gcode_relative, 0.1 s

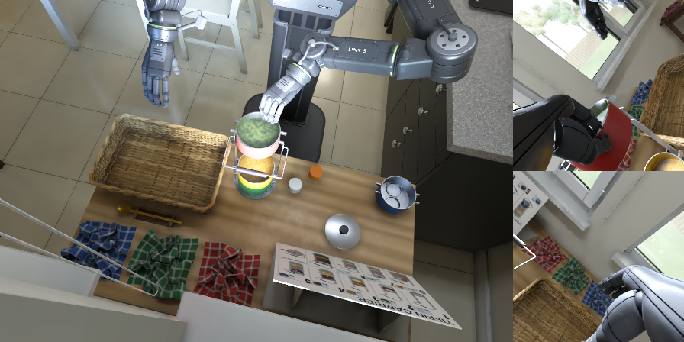R 500 -272 397, 0 0 -100, 100 0 0, 81, tips 13 -10 103, 18 89 104, 3 90 105, -11 90 102, -24 88 86. L 458 -35 302, 41 -12 -90, -72 56 -41, 0, tips 15 -36 103, 18 -48 104, 4 -42 105, -11 -44 101, -21 -47 91. Base. Camera 976 17 1069, -42 -5 -91, -22 97 4

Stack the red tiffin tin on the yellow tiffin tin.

T2 G91 G1 X0.2 Y-0.2 Z-3.5
